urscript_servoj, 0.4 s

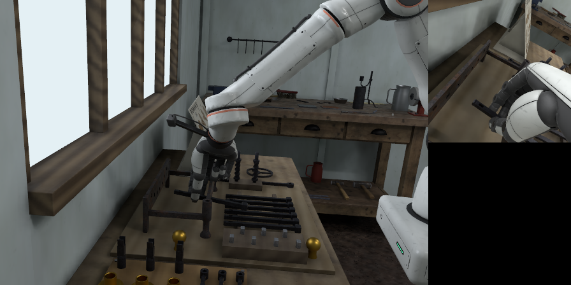R joints -10 27 106 -68 60 116, 659 -38 91, 19 2 -98, 11 -99 0, 5, tips 21 53 176, 34 81 178, 8 79 177, -14 57 89, -30 57 79. Torso joints 511. Base. Camera 476 891 481, 15 -96 -26, -98 -16 5
servoj([-0.1672, 0.4771, 1.8537, -1.1789, 1.0507, 2.0272])
rq_move(246)
set_thumb([0.021, 0.053, 0.176])
set_index([0.034, 0.081, 0.178])
set_middle([0.008, 0.079, 0.177])
set_ring([-0.014, 0.057, 0.089])
set_little([-0.030, 0.057, 0.079])
set_torso([0.511])
set_base([0.000, 0.000, 0.0000])

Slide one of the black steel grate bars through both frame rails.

servoj([-0.1600, 0.5936, 1.6528, -1.1183, 1.1644, 1.7902])
rq_move(255)
set_thumb([0.023, 0.072, 0.170])
set_index([0.032, 0.071, 0.175])
set_middle([0.008, 0.071, 0.174])
set_ring([-0.014, 0.058, 0.083])
set_little([-0.030, 0.058, 0.075])
